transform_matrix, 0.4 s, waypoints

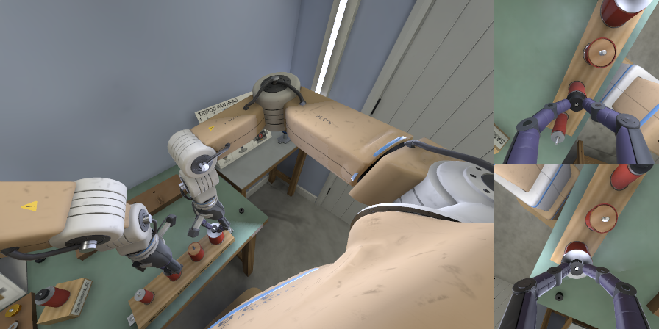R 341 -112 104, 0 0 -100, 82 58 0, 16, tips 0 -16 146, 0 16 146. L 318 43 103, 0 1 -100, -81 -59 0, 15, tips 0 16 146, 0 -16 146. Base. Camera 84 -50 611, 58 -44 -69, -60 -80 0
right matrix: -0.578 0.816 -0.004 0.341 0.816 0.578 0.001 -0.112 0.003 -0.002 -1.000 0.104; gripper: 0.016; thumb: 0.000 -0.016 0.146; index: 0.000 0.016 0.146
left matrix: 0.589 -0.808 -0.002 0.318 -0.808 -0.589 0.005 0.043 -0.006 -0.001 -1.000 0.103; gripper: 0.015; thumb: 0.000 0.016 0.146; index: 0.000 -0.016 0.146
base: 0.000 0.000 0.000

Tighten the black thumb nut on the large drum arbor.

right matrix: -0.793 0.609 -0.005 0.341 0.609 0.793 0.001 -0.111 0.005 -0.003 -1.000 0.104; gripper: 0.017; thumb: 0.000 -0.018 0.146; index: 0.000 0.018 0.146
left matrix: 0.802 -0.598 -0.006 0.318 -0.598 -0.802 0.005 0.043 -0.007 -0.001 -1.000 0.103; gripper: 0.017; thumb: 0.000 0.018 0.146; index: 0.000 -0.018 0.146
base: 0.000 0.000 0.001
